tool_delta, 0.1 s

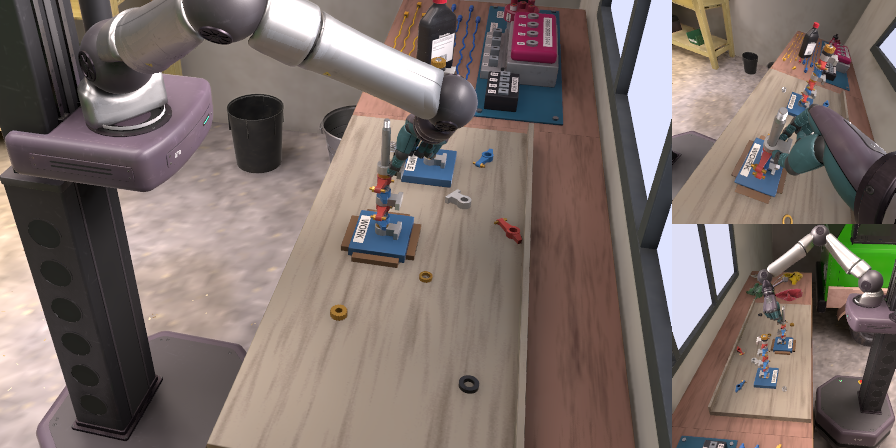R 101 674 1089, -36 93 10, 25 0 97, 7, tips 17 32 124, 17 62 125, 7 45 63, -10 43 56, -22 42 51. Base. Camera 864, 0 59 81, 100 0 0

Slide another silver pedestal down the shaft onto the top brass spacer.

R500500500500500500493t500502500i499502501m500500501r500500500l501499501 B500500500
